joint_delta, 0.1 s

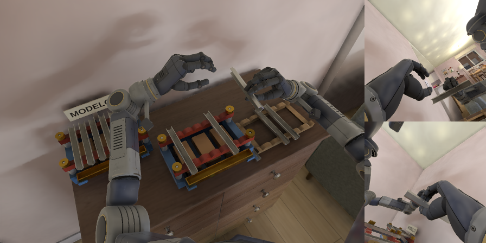R joints 81 25 -74 84 146 -84 -93, 419 -153 1132, 25 96 -9, 2 9 100, 15, tips 16 31 124, 24 61 125, 7 61 125, -10 42 56, -22 42 51. L joints 18 53 -49 61 144 -78 -84, 490 -55 1200, -23 -92 -32, 8 31 -95, 29, tips 15 -25 124, 23 -68 126, 7 -69 125, -10 -40 66, -21 -39 60. Torso joints 668. Base. Camera 115 224 1588, 56 -28 -78, -53 -85 -7

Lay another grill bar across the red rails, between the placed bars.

R432445573485531491488485t501518494i498491497m499491496r500499500l500500501 L439489568456488468493499t500500500i500500500m500500501r500500500l500500500 B500500500
